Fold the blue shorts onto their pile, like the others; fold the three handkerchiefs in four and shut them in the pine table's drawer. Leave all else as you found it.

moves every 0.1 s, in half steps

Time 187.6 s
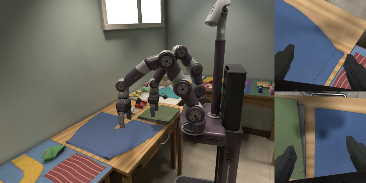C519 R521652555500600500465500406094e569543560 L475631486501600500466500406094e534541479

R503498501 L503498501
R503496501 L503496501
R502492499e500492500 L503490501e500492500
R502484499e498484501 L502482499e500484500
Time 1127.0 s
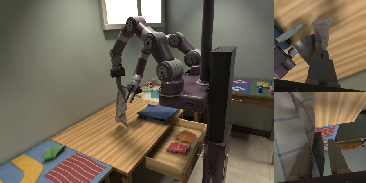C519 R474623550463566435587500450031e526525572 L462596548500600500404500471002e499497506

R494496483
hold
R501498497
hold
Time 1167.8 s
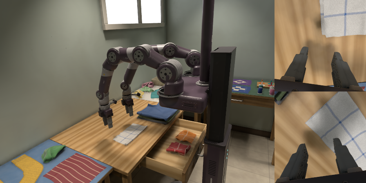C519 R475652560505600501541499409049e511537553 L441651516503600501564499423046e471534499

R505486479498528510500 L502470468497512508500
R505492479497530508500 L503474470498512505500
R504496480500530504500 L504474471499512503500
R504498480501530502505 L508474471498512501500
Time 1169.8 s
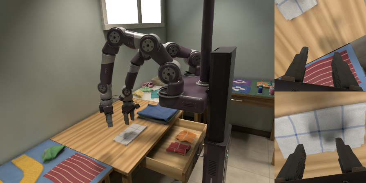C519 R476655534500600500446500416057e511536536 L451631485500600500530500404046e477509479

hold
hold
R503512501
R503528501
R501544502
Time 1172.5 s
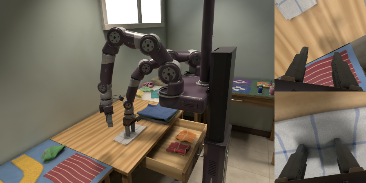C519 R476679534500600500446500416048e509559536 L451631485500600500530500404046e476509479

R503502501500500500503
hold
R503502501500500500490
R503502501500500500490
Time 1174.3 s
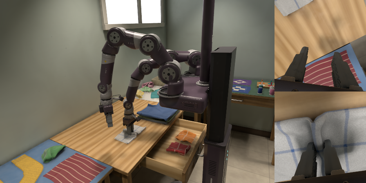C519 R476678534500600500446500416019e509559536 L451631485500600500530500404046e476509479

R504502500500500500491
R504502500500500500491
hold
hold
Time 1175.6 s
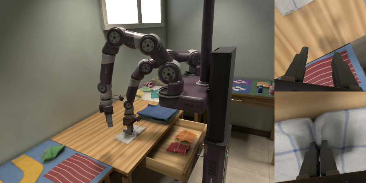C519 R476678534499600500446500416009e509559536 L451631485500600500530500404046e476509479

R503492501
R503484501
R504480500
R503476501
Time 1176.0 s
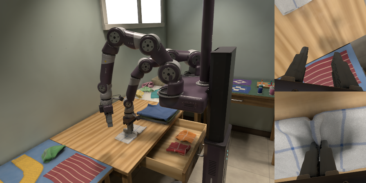C519 R476676534500600500446500416008e509556536 L451631485500600500530500404046e476509479

R503472501
R503470501
R503470501
R503468501
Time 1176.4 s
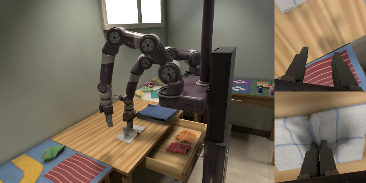C519 R476670534499600500446500416008e509550536 L451631485500600500530500404046e476509479

R503466501
R502464499
R503464501
R503462501
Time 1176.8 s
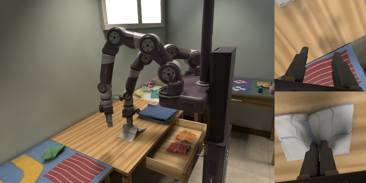C519 R476663534499600500446500416008e510543536 L451631485500600500530500404046e476509479

R503458501
R503456501
R503456501
R503454501
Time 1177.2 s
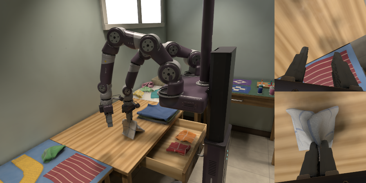C519 R476653534499600500446500416008e511535536 L451631485500600500530500404046e476509479

R503454501
R502456499
R504460500
R503470501
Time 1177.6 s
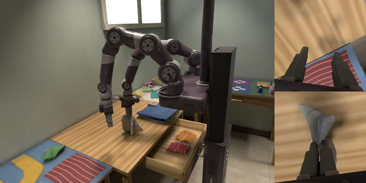C519 R476644534499600500446500416008e514527536 L451631485500600500530500404046e476509479

R503480501
R503488501
hold
hold
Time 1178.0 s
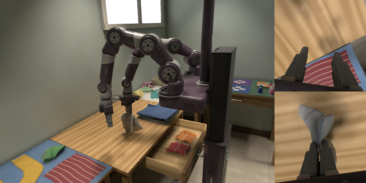C519 R476641534500600500446500416008e514525536 L451631485500600500530500404046e476509479

hold
hold
hold
hold
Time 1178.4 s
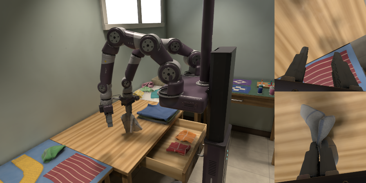C519 R476641534500600500446500416008e514525536 L451631485500600500530500404046e476509479

hold
hold
hold
hold
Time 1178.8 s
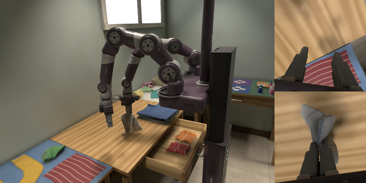C519 R476641534500600500446500416008e514525536 L451631485500600500530500404046e476509479

hold
hold
hold
hold
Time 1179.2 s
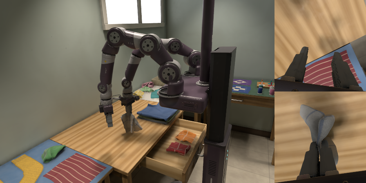C519 R476641534500600500446500416008e514525536 L451631485500600500530500404046e476509479

hold
B494502500
B485505500
B474508500
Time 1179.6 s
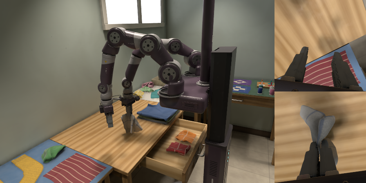C519 R477642533500600500446500416008e516524534 L452631483500600500530499404046e478509476

B464511500
B455514500
B448516500
B443518500
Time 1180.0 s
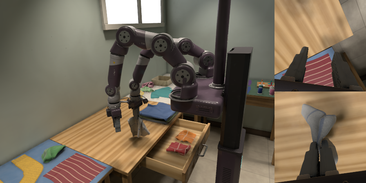C519 R491641517500600500446500416008e529524519 L465631467500600500530500405046e491509461

B440519500
B438519500
B438519501
R503498501 B440519501
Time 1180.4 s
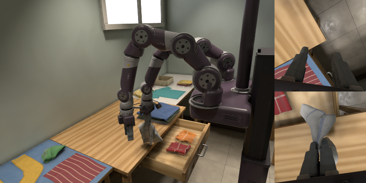C519 R506641498500600500446500416008e547525497 L481631448500600500530500404046e509509440

B444517500
B450515500
B458513500
B467511500
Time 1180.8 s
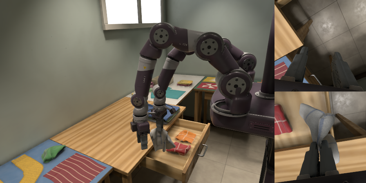C519 R524641477499600500446500416008e562525480 L499631427500600500530500405046e524509422

B477507500
B487504500
hold
hold
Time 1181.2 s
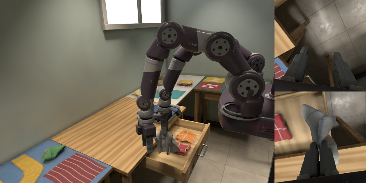C519 R528641471499600500446500416008e566525474 L503631422500600500530500405046e528509417

hold
hold
R505496497500500500500
hold
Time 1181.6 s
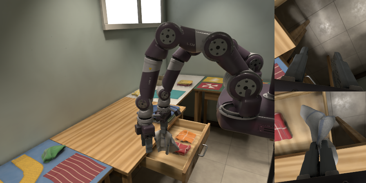C519 R528641472500600500446500416008e566525474 L502631423500600500530500405046e528509417

hold
hold
hold
hold
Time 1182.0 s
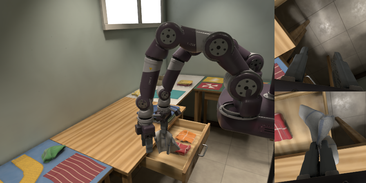C519 R528641472500600500446500416008e566525474 L502631423500600500530500405046e528509417

hold
hold
hold
hold
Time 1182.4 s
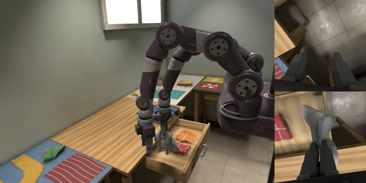C519 R528641472500600500446500416008e566525474 L503631423500600500530500405046e528509417

hold
hold
hold
hold
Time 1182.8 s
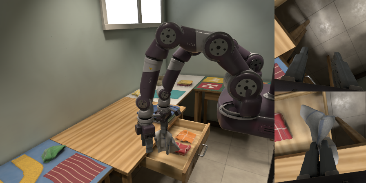C519 R528641472500600500446500416008e566525474 L502631423500600500530500405046e528509417

hold
hold
hold
hold
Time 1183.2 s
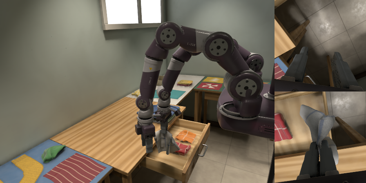C519 R528641472500600500446500416008e566525474 L502631423500600500530500405046e528509417

hold
R502498499
R499498494496500502500
R494498487494500505500
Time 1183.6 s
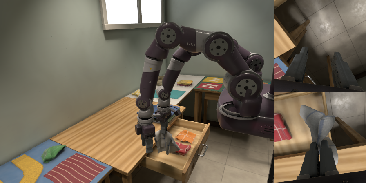C519 R528641472500600500446500416008e566525474 L502631423500600500530500405046e528509417

R488498481488500508500
R487498473483500511500
R483498470481500512500
R483498470483500511500
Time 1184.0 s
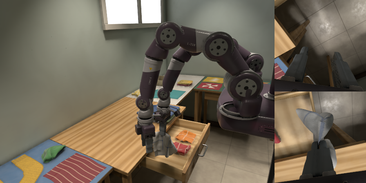C519 R524641466493599489446486417003e566525475 L502631423500600500530500405046e528509417

R483498470483502511500
R483498470483502511500
R485498474483500511500
R487496478485500510500
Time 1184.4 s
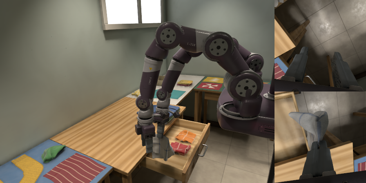C519 R520641460485596477447473419003e566527475 L502631423500600500530500405046e528509417

R489496483488500508500
R495496489492500506500
R499498494
hold
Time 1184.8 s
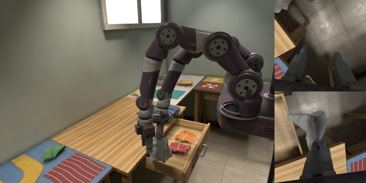C519 R518641457481594471449466421003e567528475 L502631423500600500530500405046e528509417

hold
hold
hold
R503500501 L503500501
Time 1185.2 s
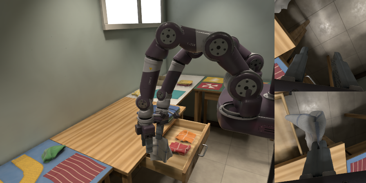C519 R518641457481594471449466421003e567528475 L502631423500600500530500405046e528509417

R503508501e498512501 L503508501e500512500
R503524501e498526501 L503524501e500528500
R503540501e498540501 L503538501e498540501
R503550501e496550500 L503548501e494548501
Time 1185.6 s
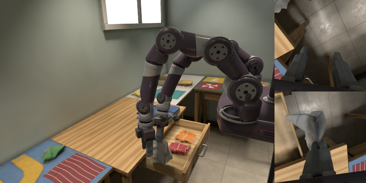C519 R518647457481594471449466421003e567533475 L503637423500600500530500405046e528514417

R503544501e498546501 L503544501e496546500
R503538501e500542500 L504540500e498542501
R503538501e500540500 L504538500e500540500
R503536501e500540500 L503536501e500542500
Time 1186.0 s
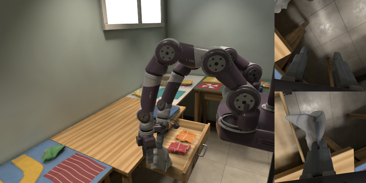C519 R518657457481594471449466421003e566543475 L503647423500600500530500405046e527524417

R503538501e500542500 L500538500e500542500
R503536501e500540500 L502536499e500540500
R503526501e502530499 L504526500e504532498
R503510501e502516499 L503510501e504516500
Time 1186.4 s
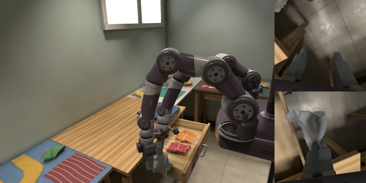C519 R518664457481594471449466421003e567551475 L502654423500600500530500405046e528532417

L503500501
hold
hold
R502500499
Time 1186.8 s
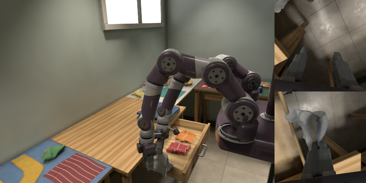C519 R518664457481594471449466421003e567551475 L503655423500600500530500405046e528532417

hold
hold
hold
hold
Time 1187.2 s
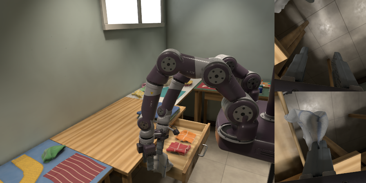C519 R518665457481594471449466421003e567552475 L503655423500600500530500405046e528532417

hold
hold
hold
hold
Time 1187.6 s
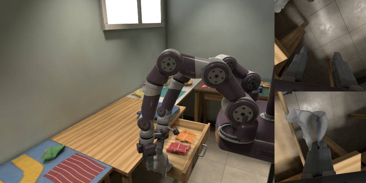C519 R518665457481594471449466421003e567552475 L502655423500600500530500405046e528532417

hold
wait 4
R507502505498500501500
R510504511496500502500
R512506514496500504500
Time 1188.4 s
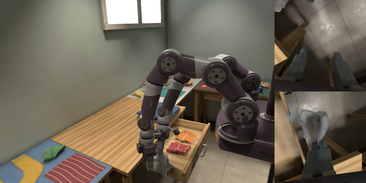C519 R518665457481594471449465422003e567552476 L502655423500600500530500405046e528532417

R513510518496500504500
R515512521493500504500
R515512521493500504500
R518514522493500504500
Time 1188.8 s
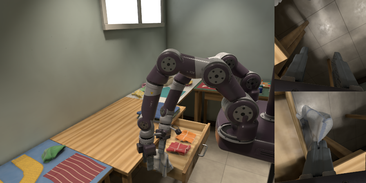C519 R521668462478591466450459423003e569555481 L503655423500600500530500405046e528532417

R517514521494500505500
R517512521496500504500
R518514522496500502500
R516514523496502502500
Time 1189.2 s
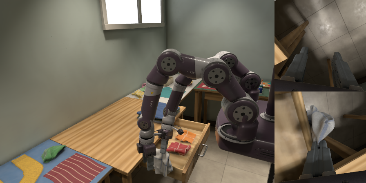C519 R524671467476589462451455425003e571558486 L503655423500600500530500405046e528532417

R518516522495500503500
R516514523
R516516523497500504500
R515516521497500504500
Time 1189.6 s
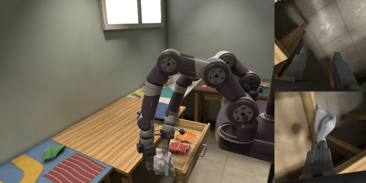C519 R527675472474588460452452426003e573562490 L502655423500600500530500405046e528532417

R517516521496500502500
R517518521496500502500
R515520521
R516522519
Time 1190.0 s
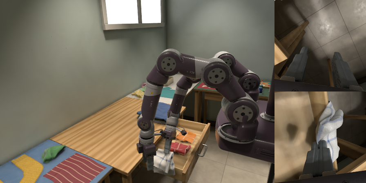C519 R531680476473586458453450427003e574566494 L503655423500600500530500405046e528532417

R514520520
R514520520
R514522520498502501500
R513522518
